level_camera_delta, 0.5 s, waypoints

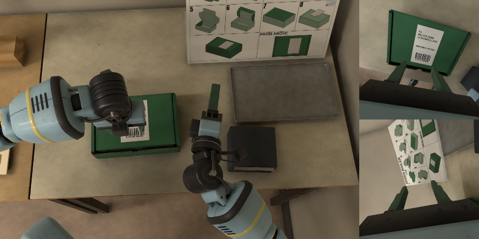R 73 815 348, 16 11 98, -3 99 -11, 60. L -144 842 274, 0 100 0, 100 0 9, 63. Base. Camera 978, -1 94 33, 100 1 0

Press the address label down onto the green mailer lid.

R500500500 L411452510500500500507 B500500500
